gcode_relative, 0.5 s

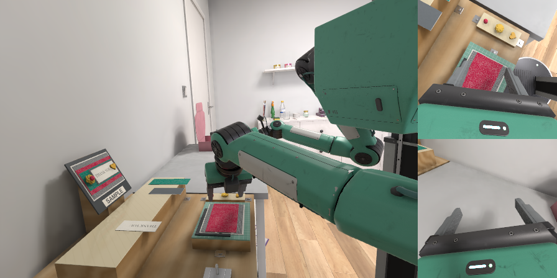R 288 -540 106, 94 -17 -28, -5 -92 38, 110. L 487 -57 83, -4 -57 -82, -100 6 0, 74. Base. Camera 631 518 354, -18 -96 -19, -98 20 -7

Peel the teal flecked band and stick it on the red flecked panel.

T1 G91 G1 X0.0 Y-0.3 Z-0.2
T2 G91 G1 X28.4 Y-48.8 Z19.1 A0.0 B-0.3 C20.0 S67.6
